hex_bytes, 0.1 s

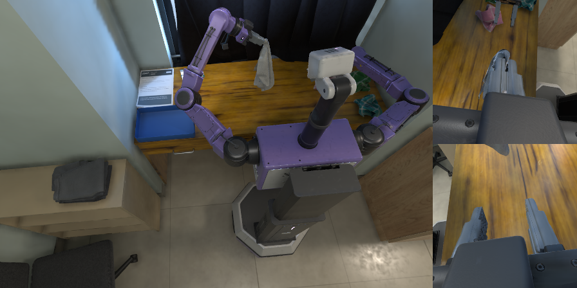R 449 988 923, -88 47 -7, -8 1 100, 50. L 158 747 900, 82 57 7, 8 0 -100, 2. Base. Camera 1179, -4 88 47, 100 4 0

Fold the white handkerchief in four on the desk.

800800800800800800771800800800800800800FFF800800800
